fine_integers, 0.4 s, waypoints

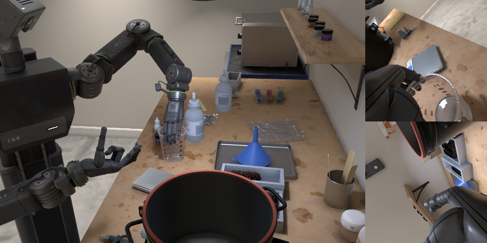R 480 124 1163, -5 62 78, 36 74 -57, 79, tips 12 -7 104, 20 86 106, 6 85 105, -9 34 55, -18 32 50. L 273 402 996, -7 9 -99, -64 76 11, 81, tips 11 14 102, 18 -91 103, 3 -86 105, -10 -84 102, -23 -81 89. Camera 1178 -180 1575, -74 51 -44, 58 81 -3
48027,12358,116334,-6541,-1701,-3331,7928,1235,-667,10438,2020,8557,10553,560,8486,10542,-852,3405,5510,-1806,3238,4963,27270,40183,99598,10605,-29144,-1626,8060,1132,1389,10188,1823,-9135,10320,333,-8616,10545,-1009,-8387,10211,-2288,-8068,8943

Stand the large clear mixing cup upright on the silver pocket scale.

48087,12470,116390,-6498,-1758,-3376,7866,1236,-695,10467,2014,8556,10568,555,8491,10537,-853,3406,5526,-1754,3247,4922,27514,39898,101836,10669,-29096,-1502,7244,1386,-1176,10726,1762,-7693,10743,333,-7763,10601,-1003,-8361,10215,-2347,-8329,8766
